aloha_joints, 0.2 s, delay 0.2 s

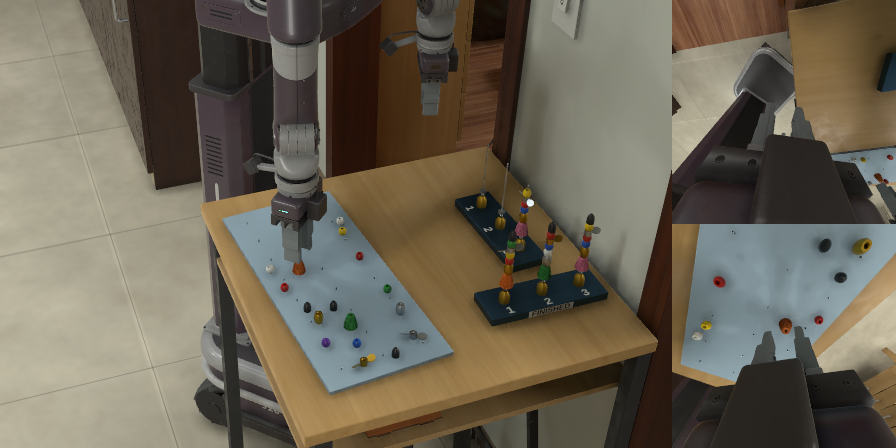R joints 57 48 40 98 0 -6 -60, 215 -427 856, 0 0 -100, 5 -100 0, 30. L joints -40 22 64 93 5 1 64, 256 23 908, -1 1 -100, 48 -88 -1, 26. Torso joints 853. Camera 889 -1619 1937, -36 71 -60, 89 46 1
[-0.698, 0.376, 1.122, 1.632, 0.085, 0.021, 1.110, 0.28, 0.992, 0.836, 0.706, 1.705, 0.007, -0.105, -1.051, 0.32, 0.853]

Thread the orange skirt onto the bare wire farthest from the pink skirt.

[-0.697, 0.375, 1.123, 1.631, 0.085, 0.021, 1.109, 0.28, 0.992, 0.896, 0.710, 1.654, 0.007, -0.120, -1.051, 0.32, 0.853]
